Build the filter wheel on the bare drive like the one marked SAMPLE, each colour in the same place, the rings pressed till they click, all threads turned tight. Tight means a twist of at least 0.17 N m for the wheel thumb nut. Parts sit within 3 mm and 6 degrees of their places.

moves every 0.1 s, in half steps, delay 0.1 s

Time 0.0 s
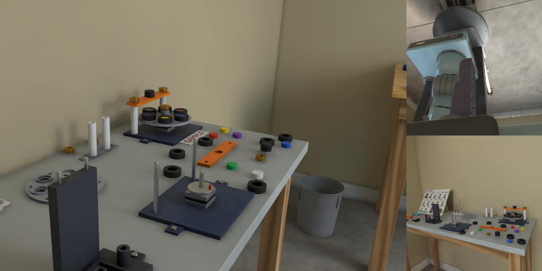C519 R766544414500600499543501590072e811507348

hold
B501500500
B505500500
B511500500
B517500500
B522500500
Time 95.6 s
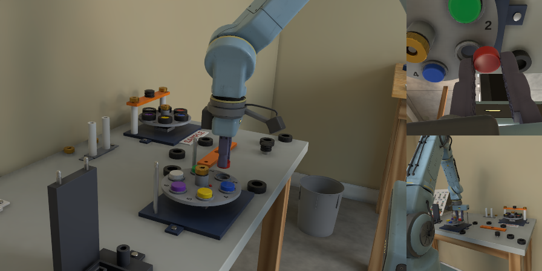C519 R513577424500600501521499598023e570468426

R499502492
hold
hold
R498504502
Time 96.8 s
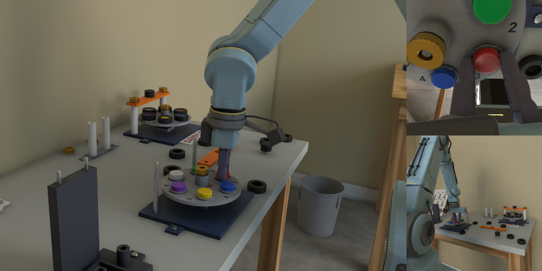C519 R513580422500600500519500598023e568470426

R498506498500500500506
R498504498
R500494498
R500480498
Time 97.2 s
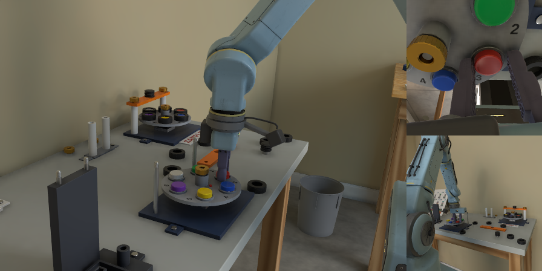C519 R513581422500600500519500598030e568470426

R506468503500494500517
R534474517500468500500
R566492530500438500500
R582518536500422500500
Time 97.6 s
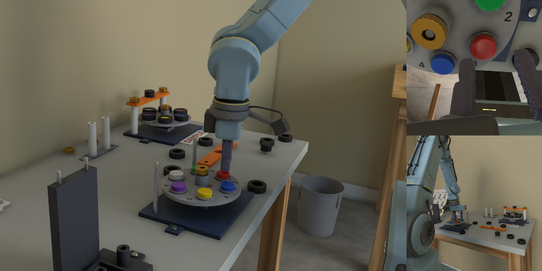C519 R520576425500600500495500600047e575465430

R578540534500424500500
R555550524500446498500
R530546515500472500500
R512528504500488500500
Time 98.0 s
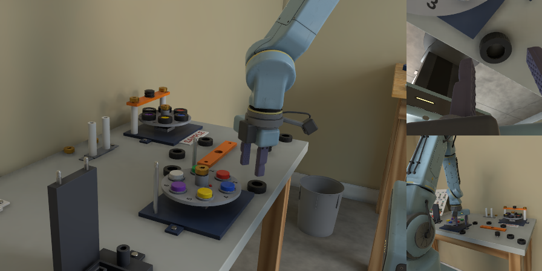C519 R532584431500600500456500590047e575465436

R504508503
hold
R500500500
R500500500
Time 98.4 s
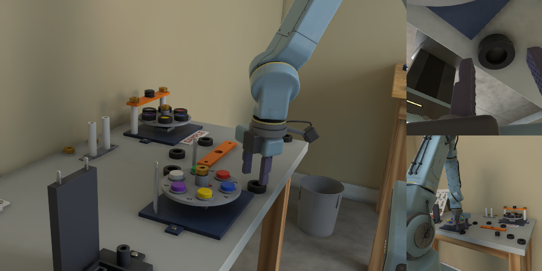C519 R533587431500600500454500589047e575466436

R506508503
R511518506
R507520505
R502518502
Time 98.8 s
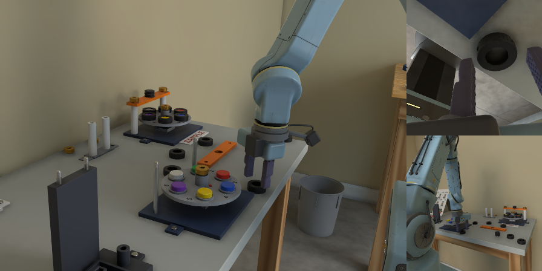C519 R534589432500600500454500589047e573467437

R500514502
R500510500500500500484
R500506500
R500502502
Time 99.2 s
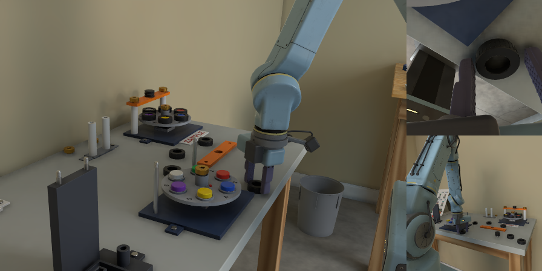C519 R534592432500600500454500589037e571468437

hold
hold
hold
R500482500500500500490
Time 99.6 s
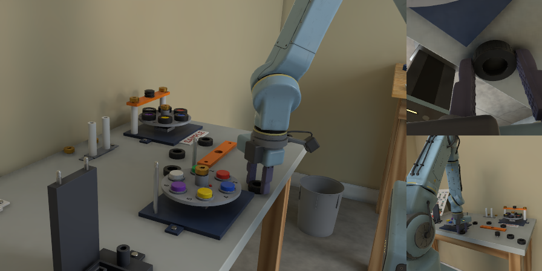C519 R534592432500600500454500589037e571468437

R496460499
R481436495500508500500
R457422488500518500500
R429424477500530500500
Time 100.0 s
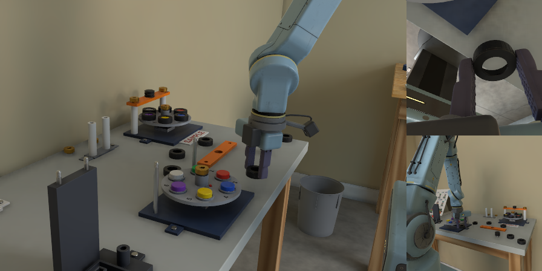C519 R528577431500600500463500593036e579463436

R403434470500542500500
R388454463500550500500
R384474463500550500500
R388500463500548500500
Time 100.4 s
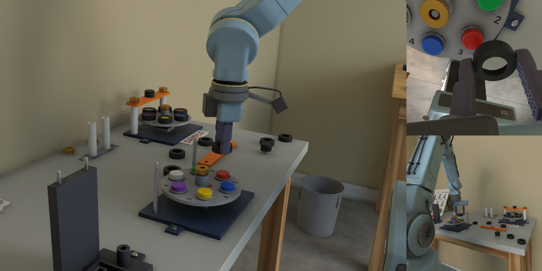C519 R507568423500600500494500600036e571468429

R401524469500544500500
R434540480500528502500
R467546491500514502500
R488530496
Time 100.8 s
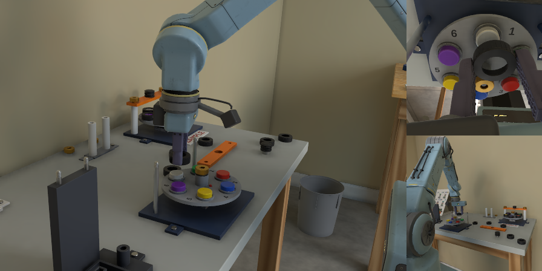C519 R491576418500600500518500598036e558478425

R498510500500502500500
hold
hold
R500512500
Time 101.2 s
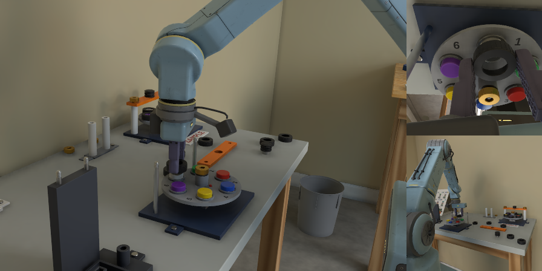C519 R491577418500600500518500598036e557479424

R500520500
R500522500
R500518500
R500510500
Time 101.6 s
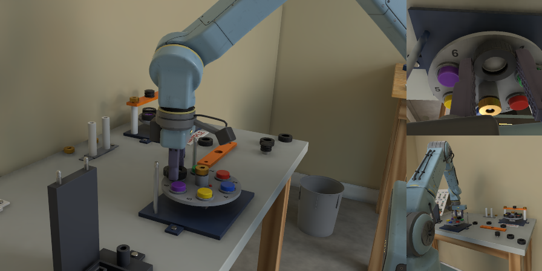C519 R491581418500600500518500598036e556481424

hold
hold
R500504498500500500510
R501504496500500500506
hold
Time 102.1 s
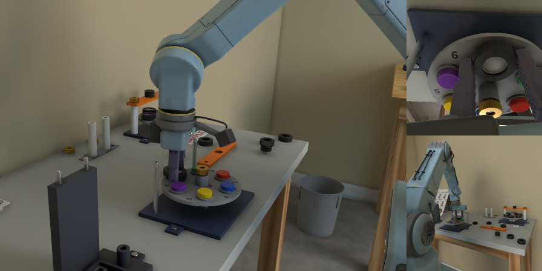C519 R491581418500600500518500598042e556481424

R498494498
R498478500
R499464504500502500504
R496454528500516500500
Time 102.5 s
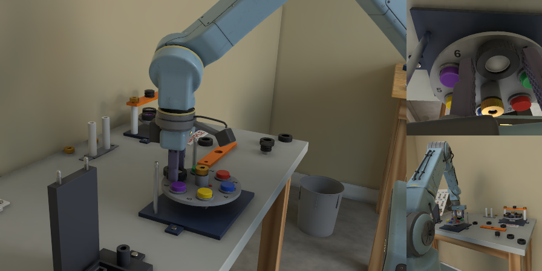C519 R491577418500600500519500598043e557479424

R488456557500534500500
R482486584500550500500
R477524600498560500500
R478550594498556500500
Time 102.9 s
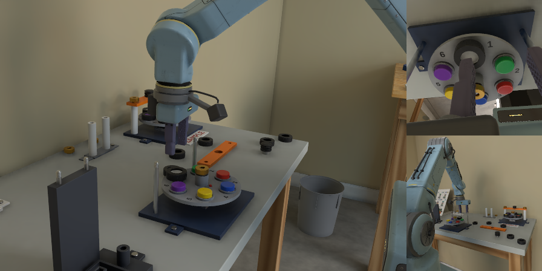C519 R487574434500600500551500586046e556481429

R482556580500548500500
R488554553502532500500
R494546529502518500500
R498526512500508500500
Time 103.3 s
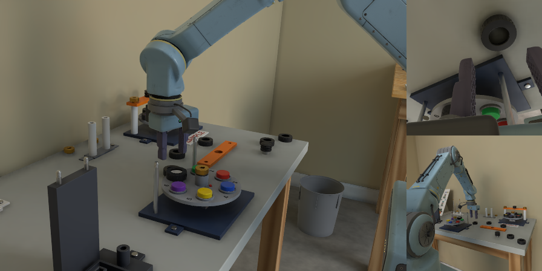C519 R484584446500600500571500570046e550488434

hold
R500500500
R500500498
hold
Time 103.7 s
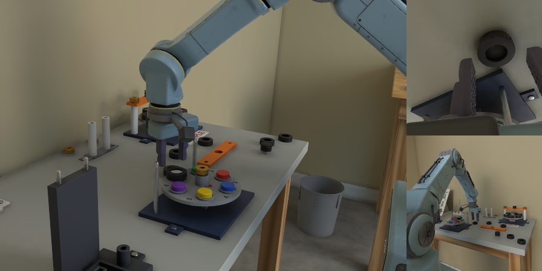C519 R484587447500600500573500569046e549489434

hold
R502516498
R504532499
R504530499
R502514500500500500485
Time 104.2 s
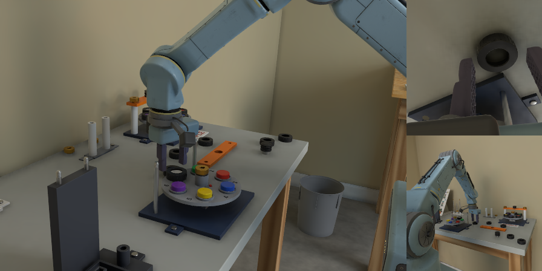C519 R484591447500600500573500569046e548491434

R502504500
hold
R502500500
hold
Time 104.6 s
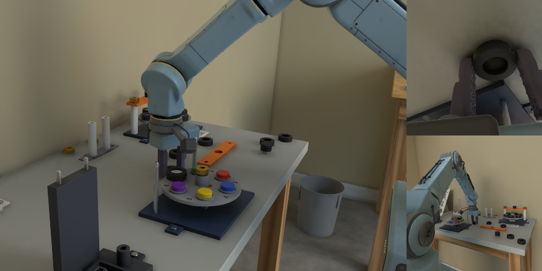C519 R485592447500600500573500569037e548491434

hold
R500500500500500500490
hold
hold
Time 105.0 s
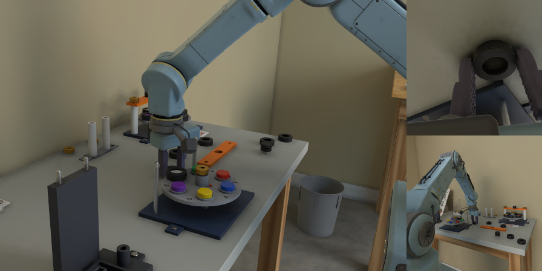C519 R485592447500600500573500569037e548491434

R500482500
R500462500
R502436498
R503420494500498500500
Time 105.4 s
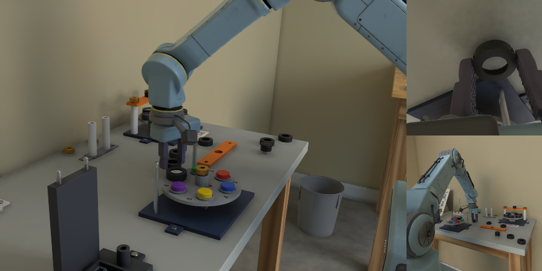C519 R485582447500600500573500569037e551487434

R511404481500492500500
R523400467500488500500
R536416447500482500500
R546440432500478500500
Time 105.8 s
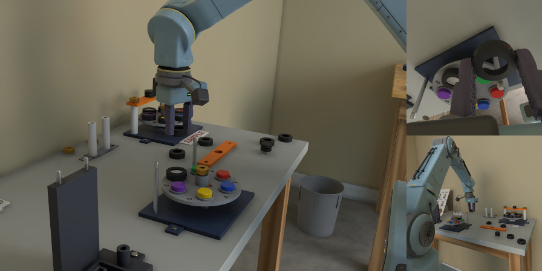C519 R490564440500600500566500575037e562475430

R557468417500472500500
R562496410500470500500
R560524408500470498500
R557542413500472498500
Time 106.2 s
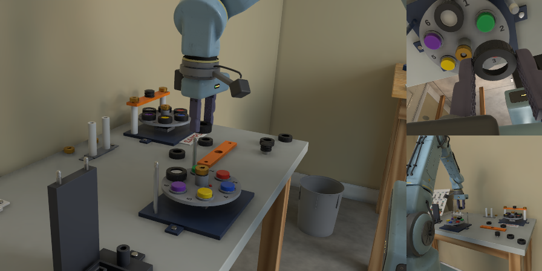C519 R505563419500600500546500589037e572467423

R549554428500476500500
R539558443500480500500
R526554463498488500500
R513542480498494500500
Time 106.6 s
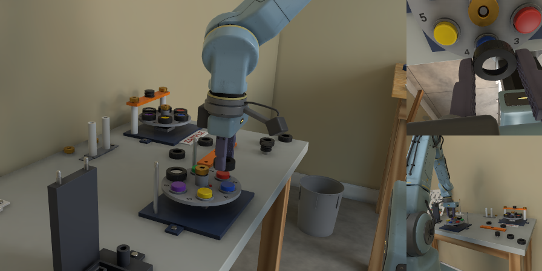C519 R513575408500600500535500594037e572468418

R505524493
hold
hold
hold
R502508502
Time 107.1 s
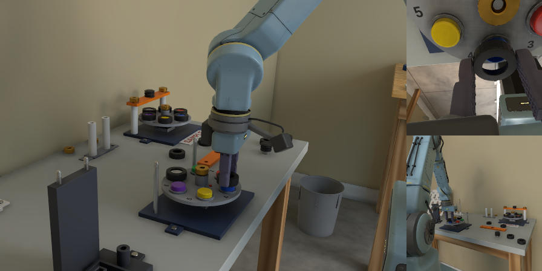C519 R513577408500600500534500594037e570469418

R503518505
R501520504
R500518502
hold
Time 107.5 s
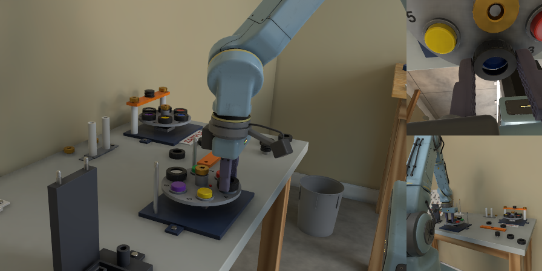C519 R513580408500600500534500594037e568470418

hold
R500504500
hold
R500504500500500500510
R500504498500500500506
hold
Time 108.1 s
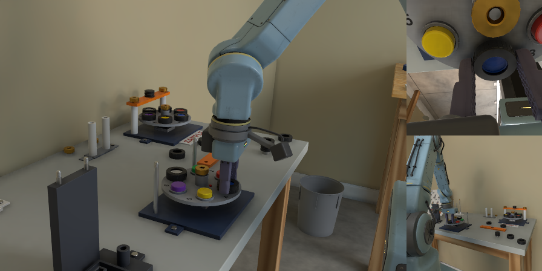C519 R514581408500600500534500594043e568470417

R498498498
R498494498
R498480498
R499462504500500500504
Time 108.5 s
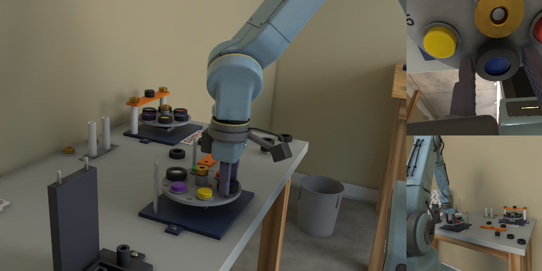C519 R513580408500600500534500594043e569470417

R490444525500504500500
R478432551500510500500
R467440584500516500500
R461462603500520500500
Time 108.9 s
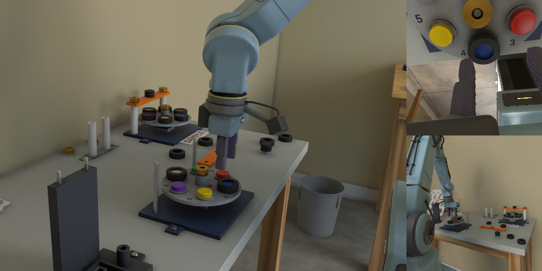C519 R510567416500600500539500592047e574466422

R452480618500524500500
R452494620500526500500
R452508618500524500500
R453518616500522500500
